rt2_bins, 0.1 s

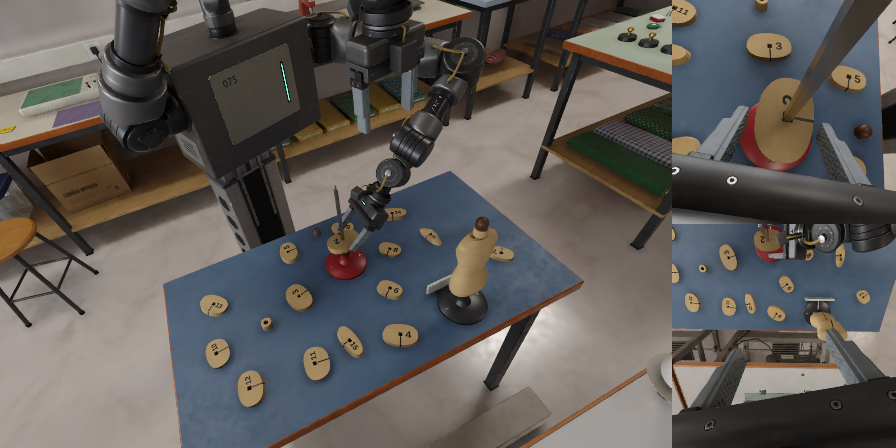R 522 -4 524, 0 0 -100, 11 99 0, 85. L 368 13 109, -23 -64 -73, -94 34 0, 73. Base. Camera 861 -409 809, -56 44 -71, 70 71 -11

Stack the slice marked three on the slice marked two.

0 121 121 116 128 128 100 90 132 142 130 131 127 132 86 128 128 128
